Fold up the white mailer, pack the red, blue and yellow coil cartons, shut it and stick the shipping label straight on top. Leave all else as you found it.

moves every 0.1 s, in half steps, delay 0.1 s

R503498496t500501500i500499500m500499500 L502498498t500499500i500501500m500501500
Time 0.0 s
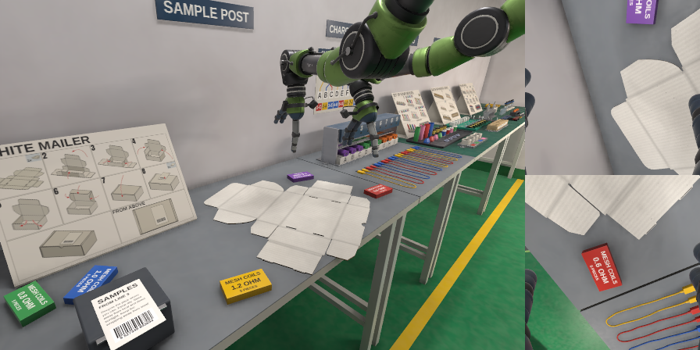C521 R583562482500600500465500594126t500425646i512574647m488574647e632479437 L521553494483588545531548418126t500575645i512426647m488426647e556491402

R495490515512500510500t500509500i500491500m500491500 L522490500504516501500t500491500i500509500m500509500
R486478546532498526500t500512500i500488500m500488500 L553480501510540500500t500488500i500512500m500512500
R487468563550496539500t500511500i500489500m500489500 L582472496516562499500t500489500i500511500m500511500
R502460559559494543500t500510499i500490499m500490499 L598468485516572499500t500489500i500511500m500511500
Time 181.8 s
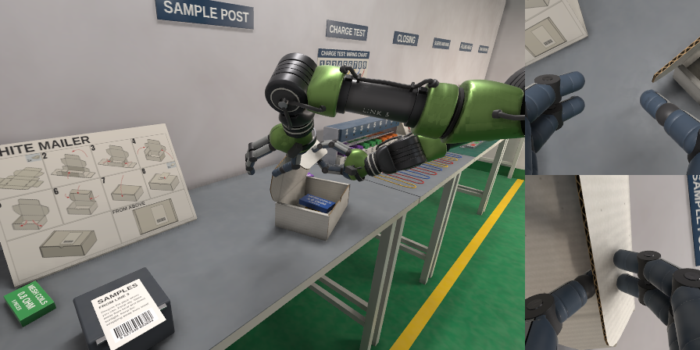C521 R541557450412483545516402492001t500492644i512509645m488510646e669511426 L502553403453575546588535532046t500532645i512469647m488469647e594507343

hold
hold
R504494499497502493500t500505498i500495498m500494498
R507482497494502487500t500500501i500499500m500499500
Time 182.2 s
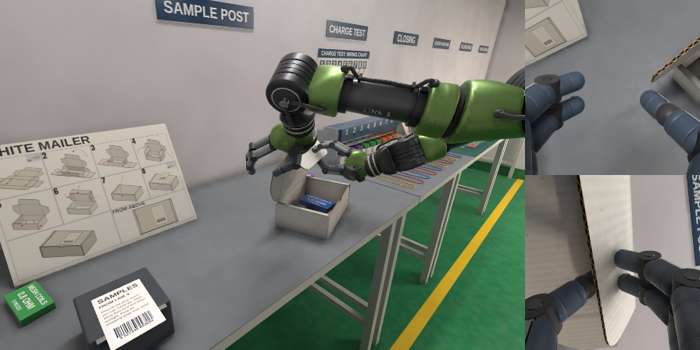C521 R541557450412482545516402492001t500492644i512510645m488510646e669511426 L503553403453575546588535532046t500532645i512469647m488469647e594507343

R507468497490502478500t500498500i500501500m500501500
R504460499485500471500t500497500i500503500m500503500 L502498498
R504458499482500466500t500496500i500503500m500504500
R507454497482498464500t500490501i500508500m500508500
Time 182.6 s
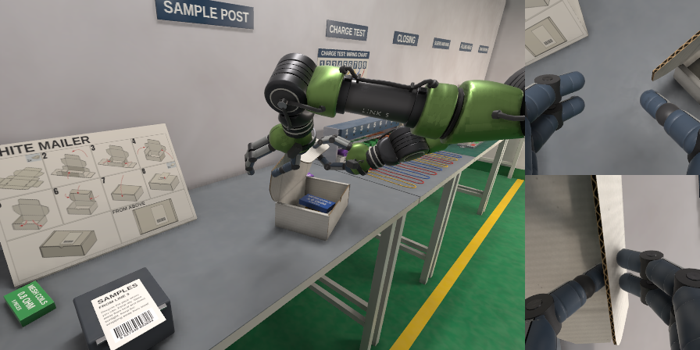C521 R541554450412493546506400496005t500490644i512512646m488513646e673511426 L502553403453575546588535532046t500532645i512469647m488469647e594507343

R524444488482498466500t500482501i500518500m500518500
R546436484479500468500t500482500i500522499m500517500
R568438506464502471500t500487500i500514500m500511500
R582450539448506473500i500503500m500504500
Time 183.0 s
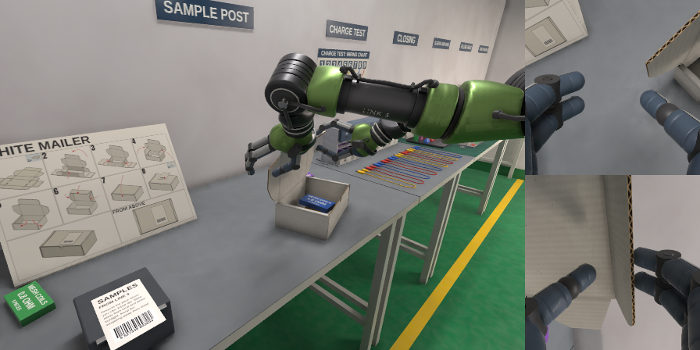C521 R544546449412515545487401507036t500474646i512528646m488527647e677511426 L502553403453575546588535532046t500532645i512469647m488469647e595507343

R588468578431510476500
R583488606420514480500
R563504627416518481500
R537518636416520483500
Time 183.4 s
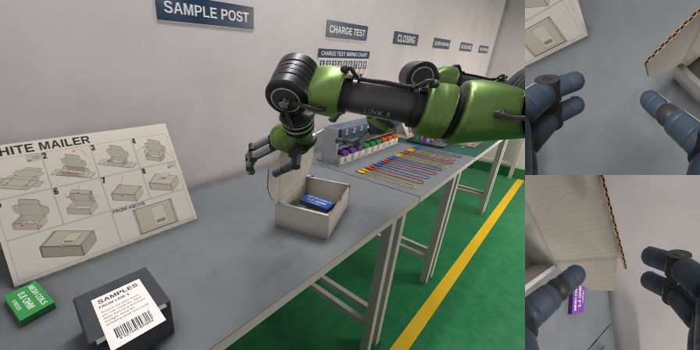C521 R557541458418542539474412539045t500468645i512532646m488531647e682511426 L502553403453575546588535532046t500532645i512469647m488469647e595507343

R495528641422520482500
R459540639429520479500
R433548636437520479500
R427548627443518480500
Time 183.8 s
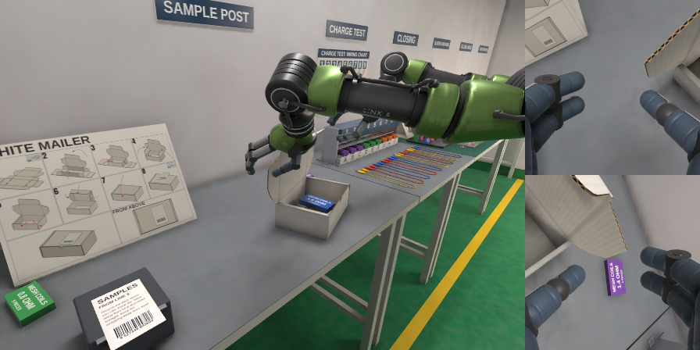C521 R558547482428566521472445578045t500468645i512531646m488531647e661508439 L502553403453575546588535532046t500532645i512469647m488469647e595507343

R445534592460514485500
hold
hold
hold
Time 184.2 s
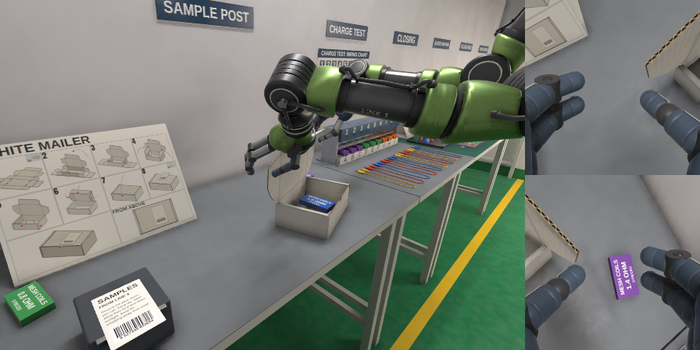C521 R549553496435575510474465590045t500468645i512531646m488531647e648502452 L502553403453575546588535532046t500532645i512469647m488469647e595507342

hold
hold
hold
hold
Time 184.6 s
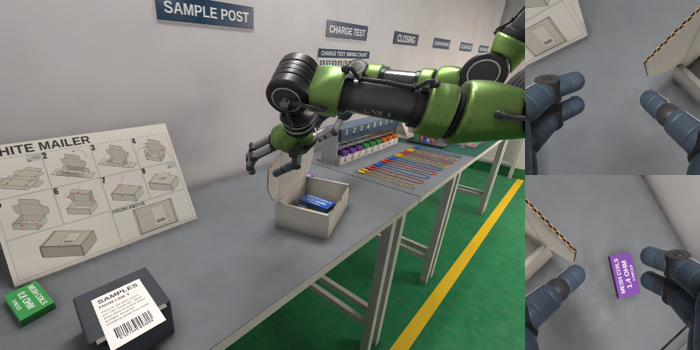C521 R549553495435575511475465590045t500468645i512531646m488531647e648502452 L503553403453575546588535532046t500532645i512469647m488469647e595507342

R500500500
hold
hold
R489512470498500498500 L511510528499502496500
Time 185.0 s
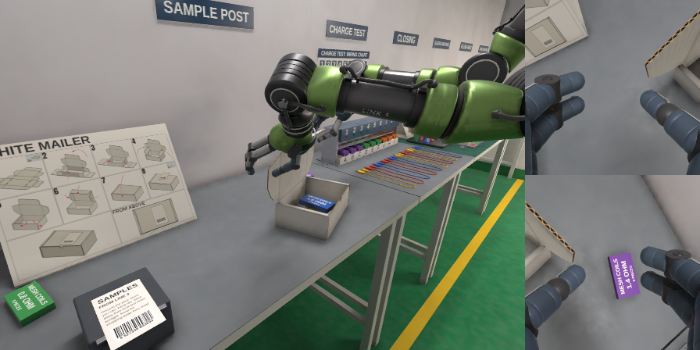C521 R549553496435575511475465590045t500468645i512531646m488531647e648502452 L502553403453575546588535532046t500532645i512469647m488469647e595507342

R477524445495500493500 L518522558497506491500
R469530432495500491500 L523528575495508491500
R470528438495500491500 L524528571495506491500
R473524444495500493500 L526524561495504493500
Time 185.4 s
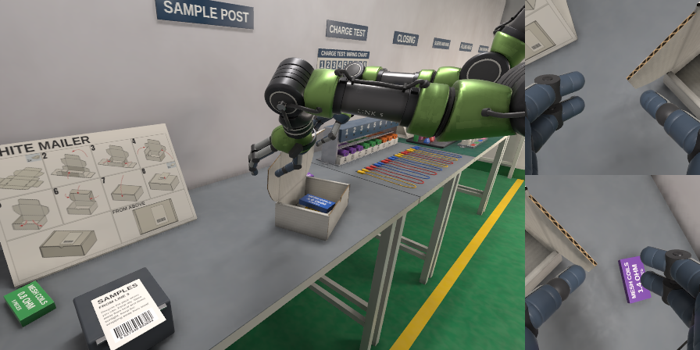C521 R546556489437577509474467591045t500468645i512531646m488531647e647502450 L504556410456577546590533530046t500532645i512469647m488469647e593506345

R478518451497500495500 L527520552497502493500
R486512465 L522512534
R493506481498498498500
hold
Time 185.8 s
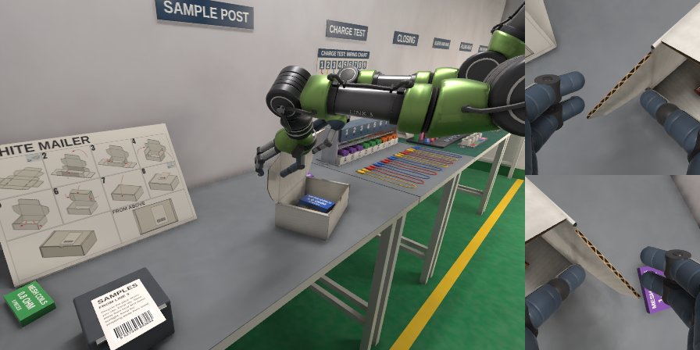C521 R542560481440580508473470591045t500468645i512531646m488531647e644501448 L508560419460580545591530527046t500532645i512469647m488469647e591505349

R500498498
R502498500500500500500
hold
hold
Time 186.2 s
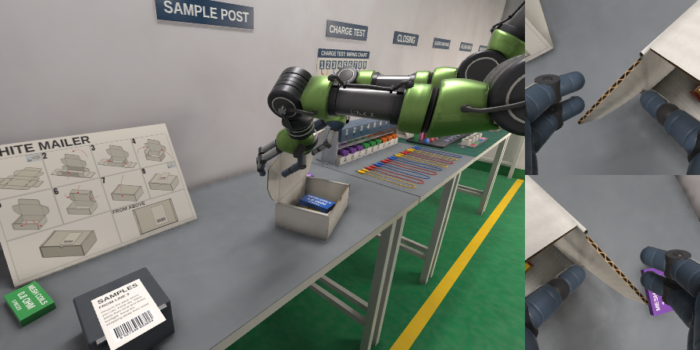C521 R541560481440580507472471591045t500468645i512531646m488531647e643501448 L509560420460580545591530527046t500532645i512469647m488469647e591505349

hold
R504496499 L503498496
hold
R504498499
R504498499
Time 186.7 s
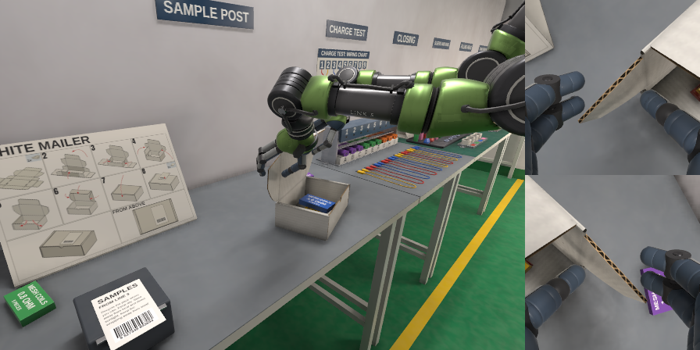C521 R542560481440580507472471591045t500468645i512531646m488531647e644501448 L509560419460580545591530527046t500532645i512469647m488469647e591505349

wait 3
Rt500505500i500496500m500495500 Lt500495500i500505500m500505500
hold
Rt500505500i500496500m500495500 Lt500495500i500505500m500505500
Rt500505500i500496500m500495500 Lt500495500i500505500m500505500
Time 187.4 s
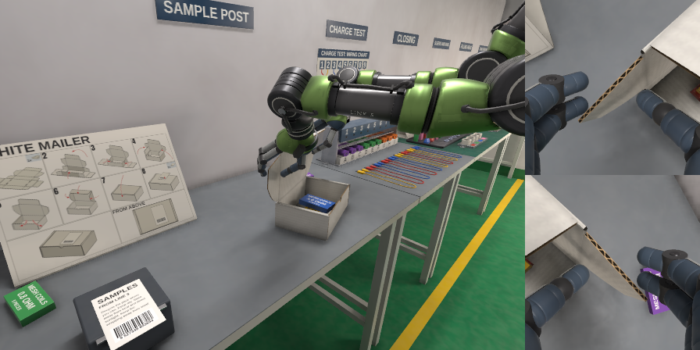C521 R542560481440580507472471591037t500473645i512528646m488527647e644501448 L509560419460580545591530527037t500528645i512473647m488473647e591505349

Rt500505500i500496500m500495500 Lt500495500i500505500m500505500
Rt500505500i500496500m500495500 Lt500495500i500505500m500505500
Rt500505500i500496500m500495500 Lt500495500i500505500m500505500
Rt500505500i500496500m500495500 Lt500495500i500505500m500505500
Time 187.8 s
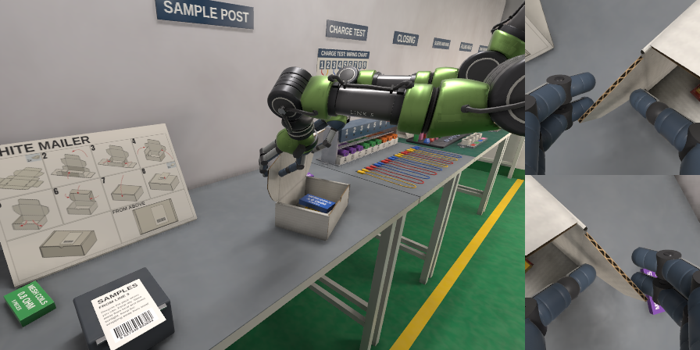C521 R542560481440580507472471591027t500478645i512524646m488522647e644501448 L509560419460580545591530527027t500522645i512478647m488478647e591505349

Rt500505500i500496500m500495500 Lt500495500i500505500m500505500
Rt500505500i500496500m500495500 Lt500495500i500505500m500505500
Rt500505500i500496501m500495500 Lt500495500i500505500m500505500
Rt500505500i500496501m500499500 Lt500495500i500505500m500501500
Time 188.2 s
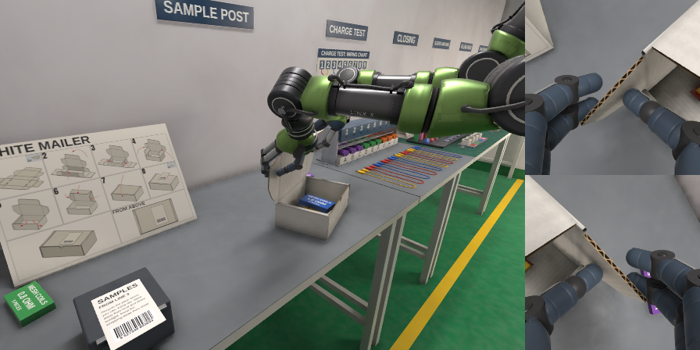C521 R542560481440580507472471591017t500484645i512519646m488517647e644501448 L509560419460580545591530527016t500517645i512484647m488483647e591505349

Rt500499500i500496500 Lt500501500i500505500
Ri500494500 Li500505500
Ri500494500 Li500505500
Ri500495500 Li500505500
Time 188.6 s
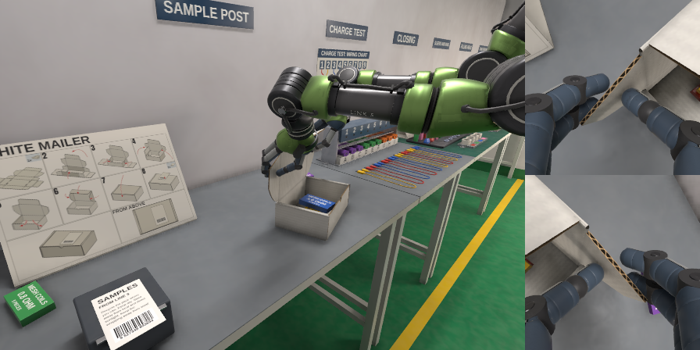C521 R542560481440580507472471591014t500483646i512513647m488517647e644501448 L509560419460580545591530527013t500517646i512490647m488483647e591505349

Ri500494500 Li500505500
Ri500494500 Lt500495499i500503499m500504499
Ri500494500 Lt500487495i500508496m500511496
Rt500505498i500497498m500496498 Lt500480491i500512493m500517494
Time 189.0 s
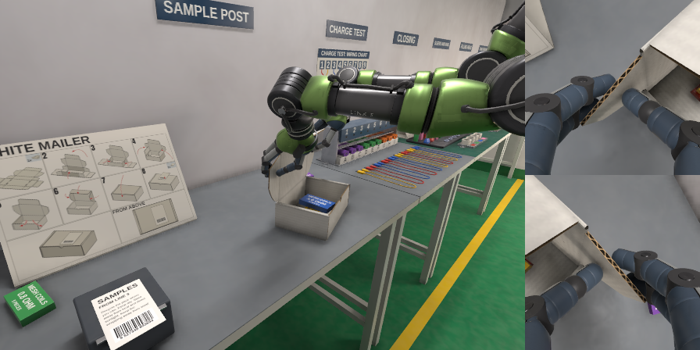C521 R542560481440580507472471591012t500483646i512507647m488517647e644501448 L509560419460580545591530527009t500515645i512495646m488484647e591505349

Rt500512495i500493496m500490496 Lt500481491i500512493m500517493
Rt500518492i500489494m500485495 Li500512493m500516493
Rt500514494i500492496 Li500513494m500514494
Rt500513494i500491495m500487495 Lt500485493
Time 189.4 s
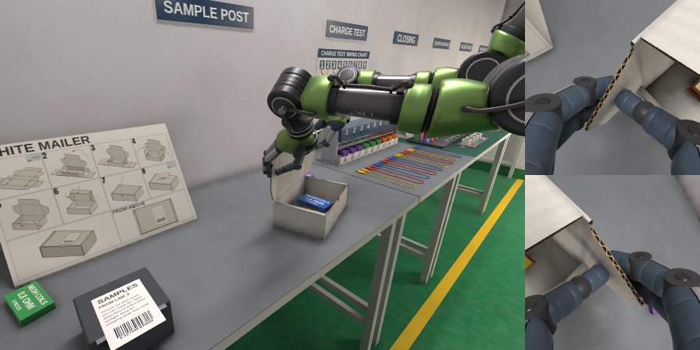C521 R542560481440580507472471591001t500489643i512503645m488513645e644501448 L509560419461580546592530527000t500510643i512497644m488488645e591505349

Rt500514493i500489494m500487494
Li500513493
R504498499500502500500t500515493i500488494m500487495 L504498499500498500500
R507498497498506502500 L507498497502496498500
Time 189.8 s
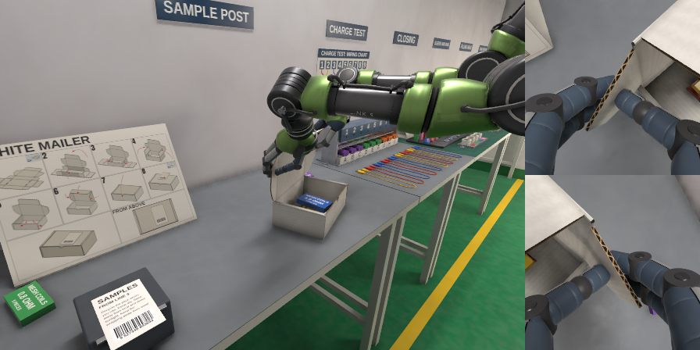C521 R542560480441580507472471591001t500490643i512503644m488512645e644501448 L509560419461580546592529527000t500510643i512498645m488489645e591505349

R511498494494510501500 L511498494503492496500
R516498491491512503500 L516498491505488493500
R518498489489516502500 L522498490508484491500
R521500485485520503500 L524500490510480490500
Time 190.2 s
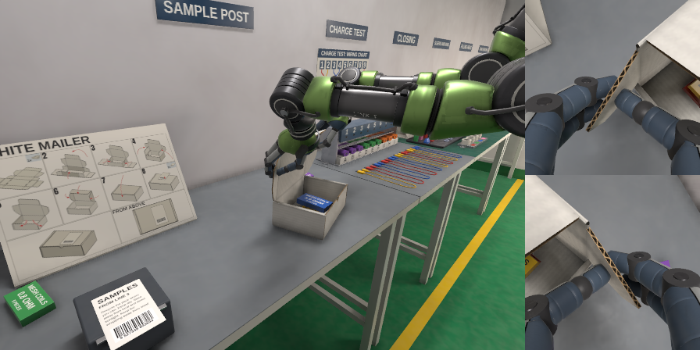C521 R544560479440580507477474594000t500490643i512502644m488512645e646502447 L510560419461580545591526533000t500510643i512498644m488489645e593506347

R523502484483526505500 L526502490512474488500
R524502482479530506500 L528502491517470487500
R524504480476534508500m500486494 L530502493521466485500
R522504480476538512500 L529502495523462486500
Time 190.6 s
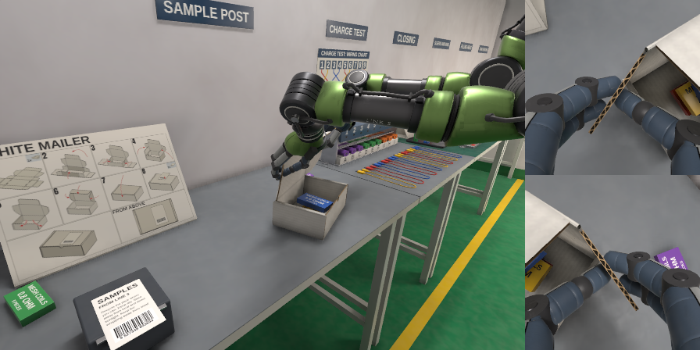C521 R546560477440579508490482598000t500490643i512501644m488512645e650504445 L514560417460580545587518545000t500510643i512499644m488489645e597508345

R518504477475540514500 L531504497527460486500
R516506476475542516500 L530504501527458486500
R512504476473542517500 L528504503529458487500
R510504477473542517500 L523502506529458487500
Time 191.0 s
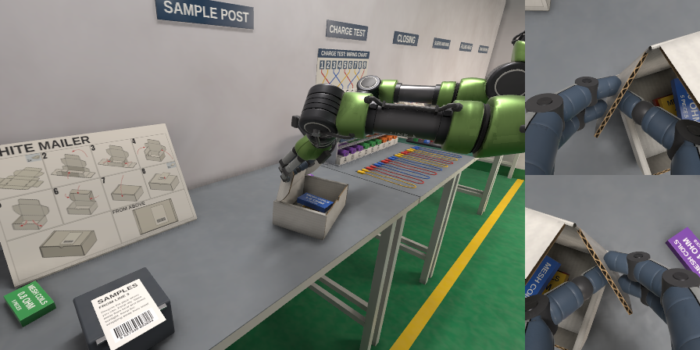C521 R549561474437577511513496599000t500490643i512502644m488511645e658507440 L518561417456577547576504565000t500510643i512499644m488489645e605510341

R506504477472540519500 L521502508531460487500
R504502478472540519500i500488494m500489496 L521500510531460487500
R500502478472540519500 L518500511533460488500
R498502477472540519500 L518500513533460488500
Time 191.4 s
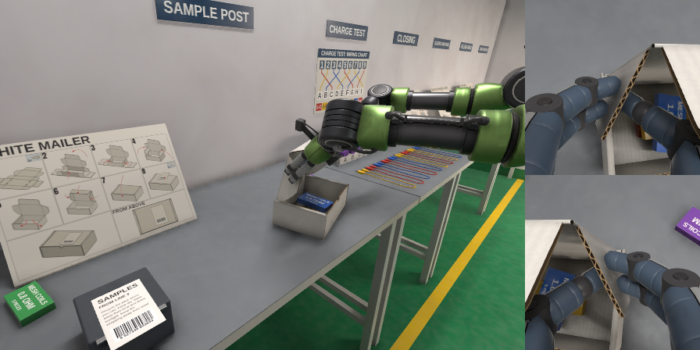C521 R550561471432572515537516592000t500490643i512502644m488510644e667510434 L521561418450572548556485581000t500510643i512499644m488491644e615511337

R498502477472538521500 L518500515533462488500
R498502477472538521500 L518500515535464488500i500513493m500510497
R500504478474532522500 L518502513532468491500
R502506478482526521500i500488493m500492497 L519504509529472497500
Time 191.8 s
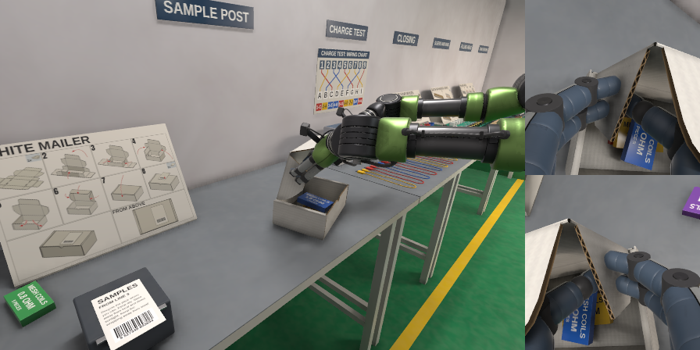C521 R549562468429567519551532580000t500490643i512502644m488509644e671511431 L523562420446568549539468586000t500510643i512498644m488491644e619511334

R510512479496518524500 L522510502521482510500
R520518479514508525500 L525516494514490525500
R528526479523504529500 L533524488510496536500i500514492m500508497
R532530477527504531500 L535528486513496541500
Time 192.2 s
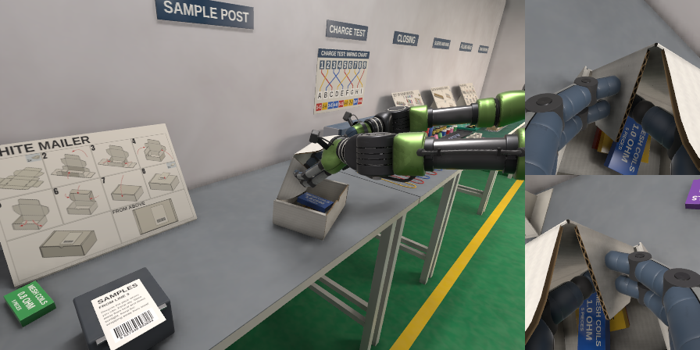C521 R551563465423559525554540574000t500490643i512502644m488508644e676511428 L526563421437559550532461586000t500511644i512498644m488492644e623511331

R533536475524506535500 L537534486517494542500
R530538477524508537500 L533536486519492540500
R528544479522510538500i500486493m500493498 L531540487521490540500
R526544480522510538500 L529542487521490540500
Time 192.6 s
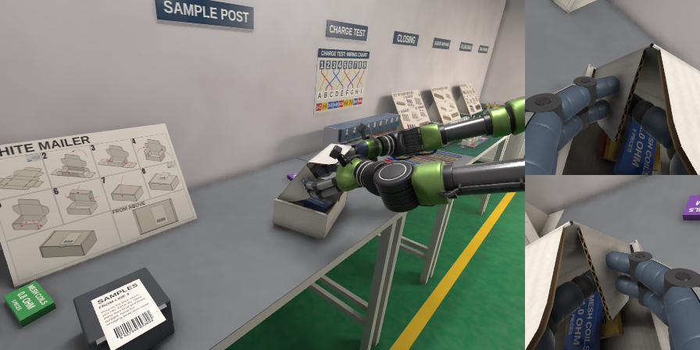C521 R556569462414537536549540578000t500490643i512503644m488509644e680511426 L532569418423537552538460584000t500510644i512498644m488492644e626511329

R523544484520510536500 L524540488520490538500
R521540487519508532500 L520536489516490533500
R518530491514508523500 L514526492512492524500
R511518494510504514500
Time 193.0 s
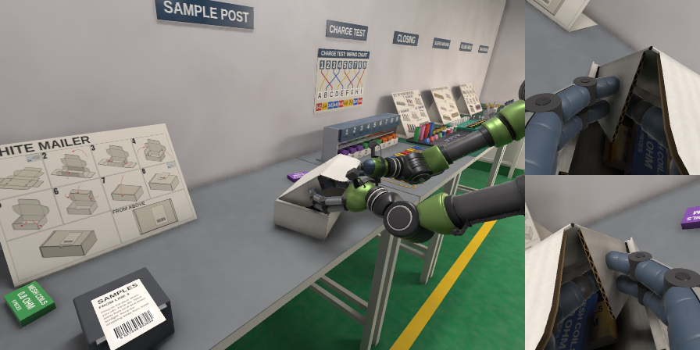C521 R558575461411519542546541579000t500490643i512502644m488509645e675511428 L535575416416519551540459582000t500510644i512498644m488492644e622511332

L504504499503498509500
hold
hold
hold
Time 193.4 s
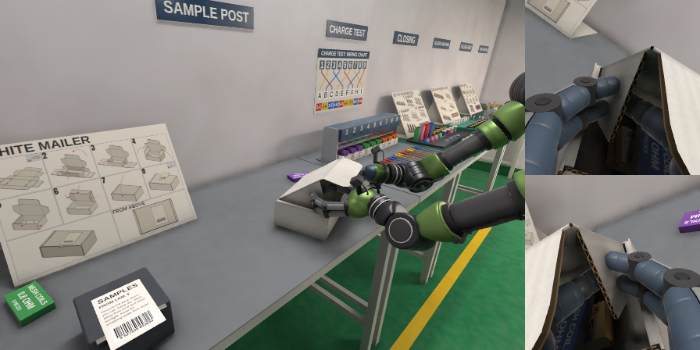C521 R559576460411514544546540579000t500490643i512502644m488509645e670511430 L535576416414515550541460582000t500510644i512498644m488492645e619511335

R502498498500500500500
hold
Li500515492m500507498
hold
Rt500513494i500489494m500493497
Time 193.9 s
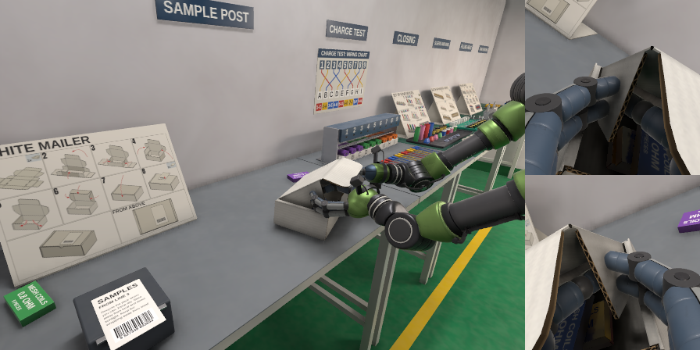C521 R559576461412514544546541579000t500490643i512502644m488509645e671511430 L535576416414514550541460582000t500510644i512498644m488491645e619511335

Rt500505498i500495498m500497499
Rt500499500i500501500m500501500
Rt500498500i500502500m500502500
Rt500497500i500503500m500503500
R500498498t500496500i500503500m500503500
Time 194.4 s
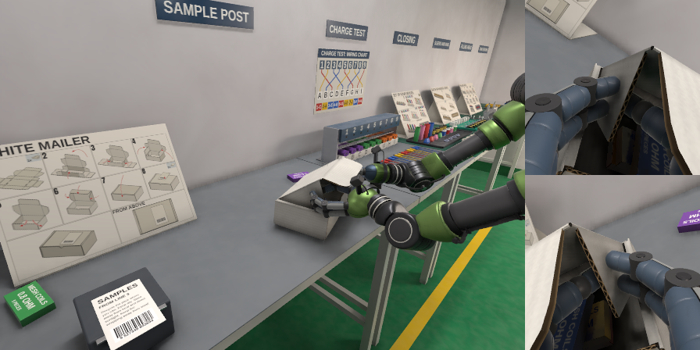C521 R560576460412514544546541579003t500488644i512504644m488512645e671511430 L535576416414514550541460582000t500510644i512498644m488492645e619511335

Rt500489501i500517501m500511500
R500498500t500486501i500523501m500518500
Ri500520501m500518500
Rt500493501i500511501m500512501
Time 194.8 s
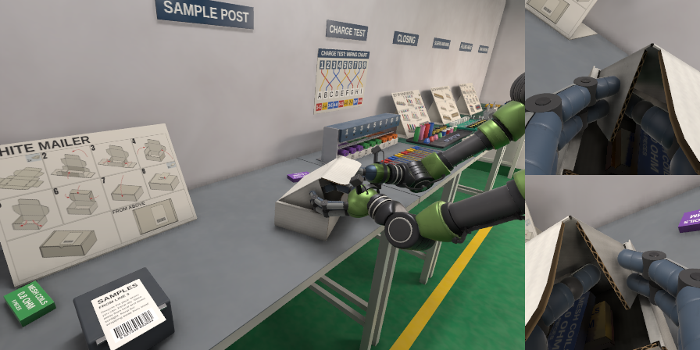C521 R559576460411514544546540579029t500476645i512521645m488525646e670511430 L535576416414514550541460582000t500510644i512498644m488491645e619511335

R502498498m500501501
R514502490i500501501m500496501
R532504481t500499500
R553506477
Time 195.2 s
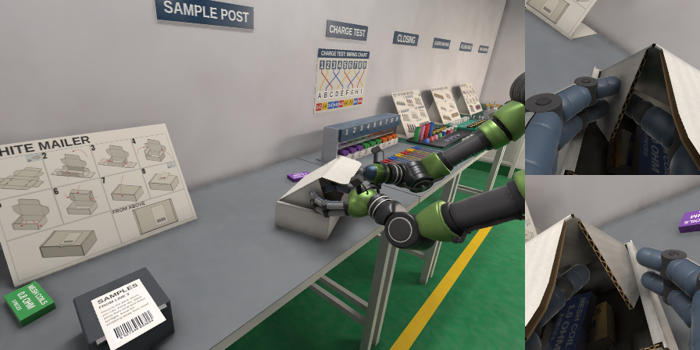C521 R560576460411514544546540579040t500472645i512528646m488530647e670511430 L535576416414515550541460582000t500510644i512498644m488491645e619511335

R571504480500498498500
R577494503499492486500
R577482534497486469500
R567464544506478452500
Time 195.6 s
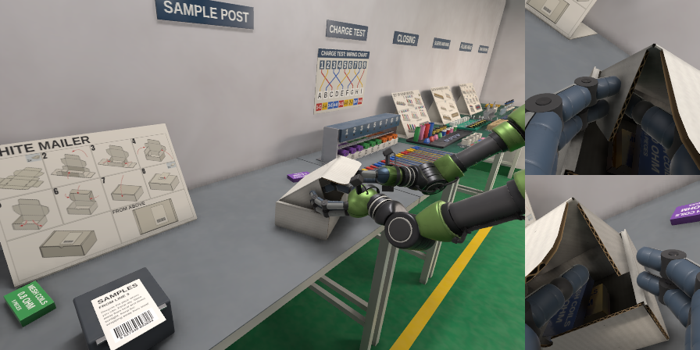C521 R570577458411518542545539580039t500471645i512528647m488528647e685511424 L535576416414514550541460582000t500510644i512498644m488491645e619511335

R554452538520470443500 L502498500
R543440522535464439500
R528428501550456436500
R519418485561450434500
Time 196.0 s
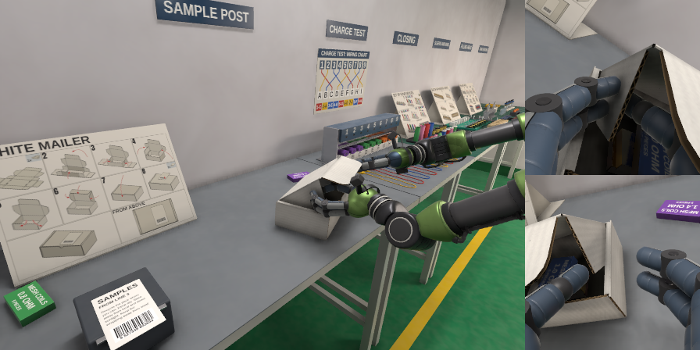C521 R578570462412537531541521589039t500471645i512528647m488528647e693510416 L535576416414515550541460582000t500510644i512498644m488491645e619511335

R507412471569444431500
R496414465573440432500
R473426455575438434500
R451440447574434438500
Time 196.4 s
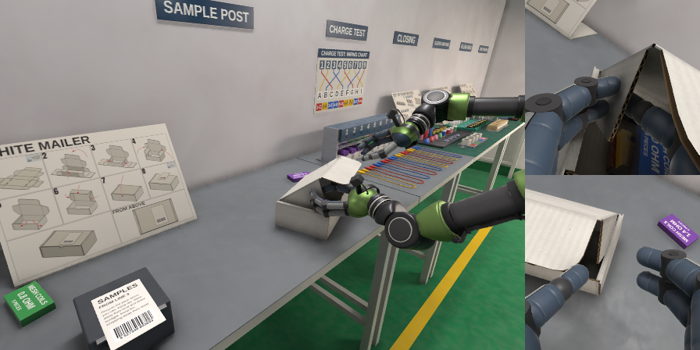C521 R579556457424561523506472596039t500471645i512528647m488528647e695510418 L535576416414515550541460582000t500510644i512498644m488491645e619511335

R422456433571432442500
R402468424569432445500
R385476415564432446500
R382484412560434450500
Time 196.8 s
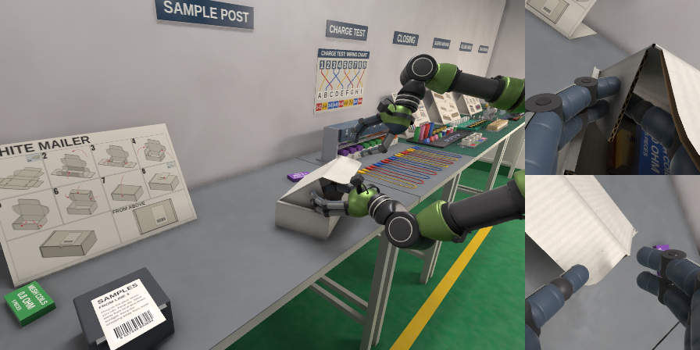C521 R568550447437574524460443572039t500471645i512528647m488528647e675511427 L535576416414515550541460582000t500510644i512498644m488491645e619511335

R392502432543446455500
R412522458525462462500
R446524482511480473500
R474516495
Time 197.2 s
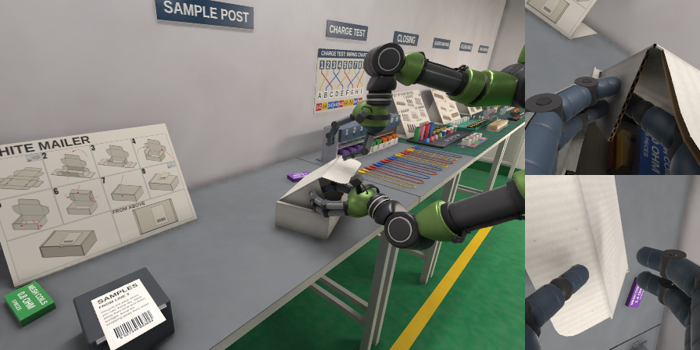C521 R552551438448581526431442543039t500471645i512528647m488528647e654508427 L535576416414515550541460582000t500510644i512499644m488491645e619511335

hold
hold
hold
hold
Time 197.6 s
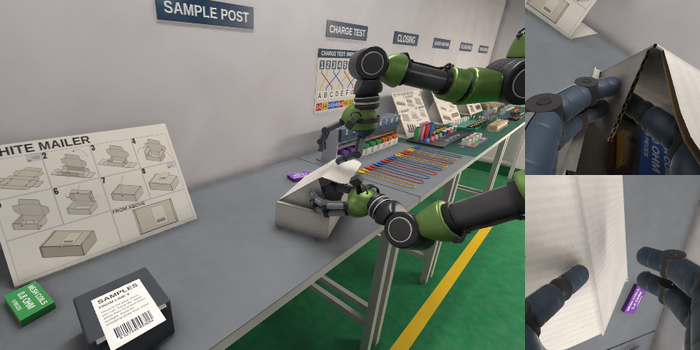C521 R549553437452584526426446540039t500471645i512528647m488528647e648505427 L535576416414515550541460582000t500510644i512499644m488491645e619511335

hold
hold
R500500500
R500500500
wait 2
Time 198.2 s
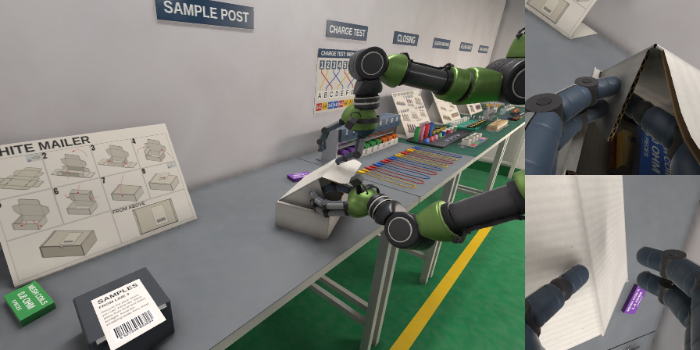C521 R548553437452584526426446540039t500471645i512528647m488528647e648505427 L535576416414515550541460582000t500510644i512499644m488491645e619511335

Lt500489495i500511494m500506498
Lt500496498i500504498m500502499
Lt500501500i500499500m500499500
Lt500502500i500498500m500498500
Lt500503500i500497500m500497500
Lt500504500i500496500m500496500
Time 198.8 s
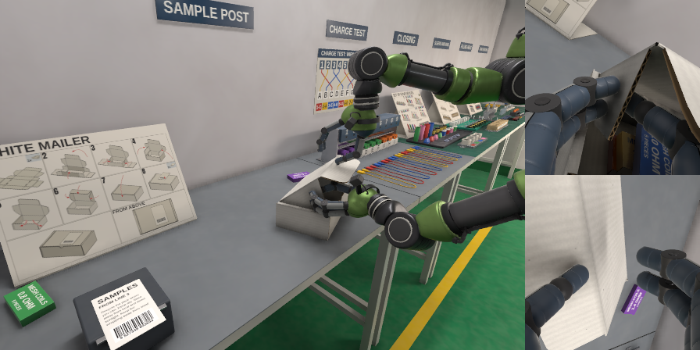C521 R548553437452584526426446540039t500471645i512528647m488528647e648505427 L535576416414514550541460582002t500512644i512497644m488489645e619511335

Lt500512501i500482502m500487501
Lt500510501i500482502m500485501
Lt500508501i500485502m500486501
Lm500495501
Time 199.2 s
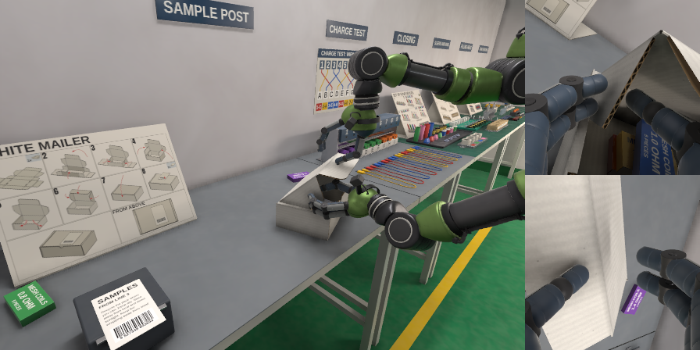C521 R548553437452584526426446540039t500471645i512528647m488528647e648505427 L535576416414514550541460582024t500522645i512484646m488478646e619511335

Li500496500m500501500
Li500498500
L505498497m500503500
L519502487
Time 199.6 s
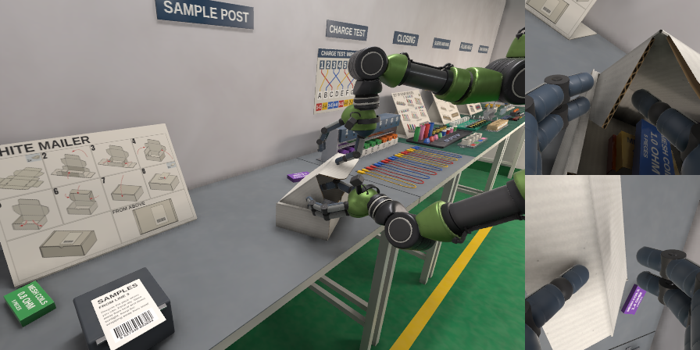C521 R548553437452584526426446540039t500471645i512528647m488528647e648505427 L535576416414514550541460582033t500525645i512476646m488474647e619511335

L533504473m500501500
L548506456501502496500
L549504442500506490500
L531500428497514473500
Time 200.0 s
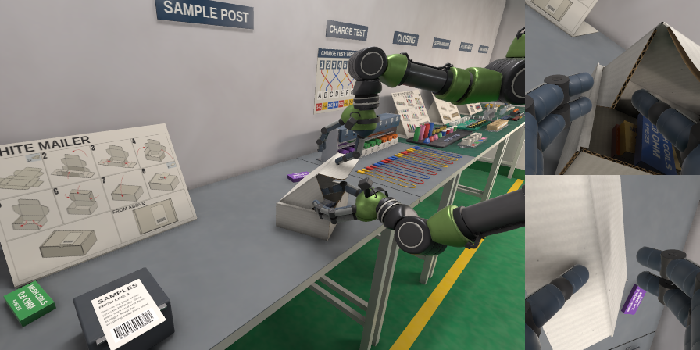C521 R548553437452584526426446540039t500471645i512528647m488528647e648505427 L541577410415516551541459581032t500525645i512476646m488475647e625511330

L508498420494524456500
L482500432490536441500
L453510465488552433500
L433520500484564428500
